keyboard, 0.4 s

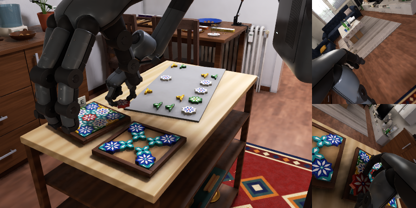R -127 431 900, 0 100 0, -82 0 -58, 26, tips 17 17 108, 27 75 109, 6 45 64, -14 43 57. L -66 123 289, 0 100 -1, 63 0 77, 96, tips 17 13 122, 29 -106 123, 6 -107 125, -18 -107 121. Base. Camera 1285, -1 44 90, 100 1 0

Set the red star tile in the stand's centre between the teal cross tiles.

R> d34 f11 s98 e6 x15
